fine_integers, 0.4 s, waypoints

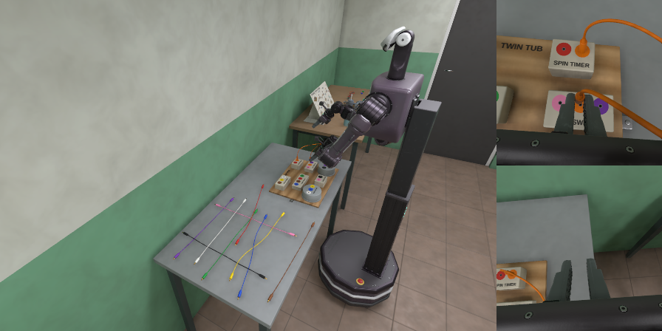R 535 -236 242, 65 9 -76, 14 -99 0, 19. L 448 -48 91, 61 9 -79, 13 -99 -1, 11. Base. Camera -205 1413 1095, 53 -64 -56, -79 -62 -4
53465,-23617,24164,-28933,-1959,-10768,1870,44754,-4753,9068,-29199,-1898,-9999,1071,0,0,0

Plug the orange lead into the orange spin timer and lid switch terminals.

53470,-23606,24179,-28939,-1964,-10769,1870,44623,-4966,8490,-29198,-1897,-10001,14,-1,7,-2
